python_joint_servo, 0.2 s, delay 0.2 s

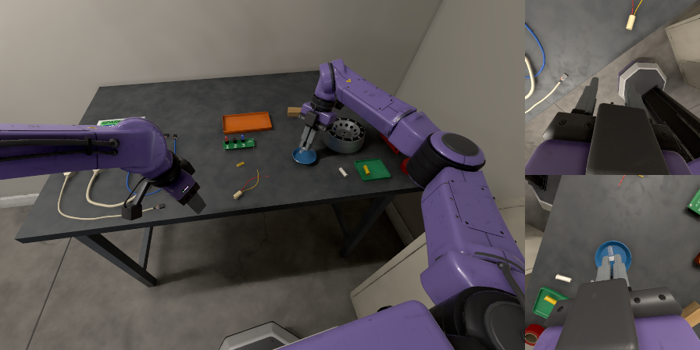R joints 85 42 97 56 64 119 34, 601 -306 60, -17 29 -94, 86 52 0, 9. L joints 143 19 42 113 -31 -54 19, 454 56 114, 10 -16 -98, -80 -60 1, 50. Torso joints 656. Camera 123 -22 567, 61 -18 -77, -28 -96 0
right.servo_j([1.485, 0.729, 1.688, 0.976, 1.110, 2.072, 0.591])
right.gripper.move(0.009)
left.servo_j([2.498, 0.339, 0.726, 1.965, -0.540, -0.944, 0.326])
left.gripper.move(0.050)
torso.move(0.656)

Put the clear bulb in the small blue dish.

right.servo_j([1.471, 0.725, 1.681, 0.954, 1.100, 2.040, 0.583])
right.gripper.move(0.006)
